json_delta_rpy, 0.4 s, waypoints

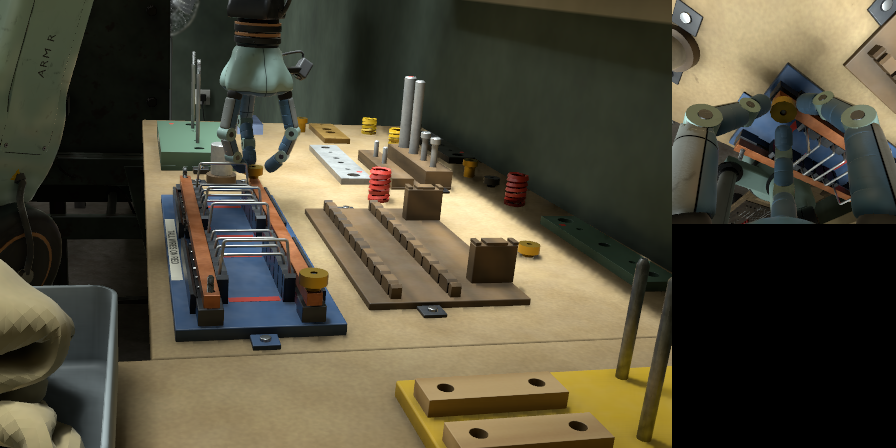R 287 279 65, 1 0 -100, 12 -99 0, 28, tips 0 -22 146, 19 11 147, -19 11 147. Base. Camera 131 -752 304, 25 92 -30, 97 -24 7

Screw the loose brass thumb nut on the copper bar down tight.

{"arm": {"position": {"x": -0.3, "y": -0.5, "z": 6.0}, "rotation": {"roll": -0.2, "pitch": 0.4, "yaw": 51.3}, "thumb": {"thumb_x": 0.0, "thumb_y": -0.7, "thumb_z": 0.0}, "index": {"index_x": 0.1, "index_y": 0.1, "index_z": 0.0}, "middle": {"middle_x": 0.6, "middle_y": 0.1, "middle_z": -0.1}}, "base": {"forward": -0.2, "left": 0.2, "turn_left": 0.0}}
